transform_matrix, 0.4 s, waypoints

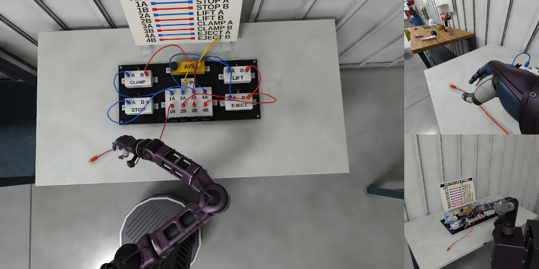R 378 -336 1015, 11 68 -73, 98 -18 -2, 14, tips 13 21 104, 13 58 105, 5 37 62, -8 34 56, -18 33 50. Base. Camera 103 -521 2113, 8 -7 -99, -74 -67 -1
matrix: 0.149 0.983 0.108 0.378 0.710 -0.182 0.680 -0.336 0.688 -0.025 -0.726 1.015; gripper: 0.014; thumb: 0.013 0.021 0.104; index: 0.013 0.058 0.105; middle: 0.005 0.037 0.062; ring: -0.008 0.034 0.056; little: -0.018 0.033 0.050
base: 0.000 0.000 0.000

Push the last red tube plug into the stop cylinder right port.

matrix: 0.229 0.955 0.187 0.462 0.732 -0.295 0.614 -0.267 0.642 -0.004 -0.767 0.897; little: -0.018 0.033 0.049
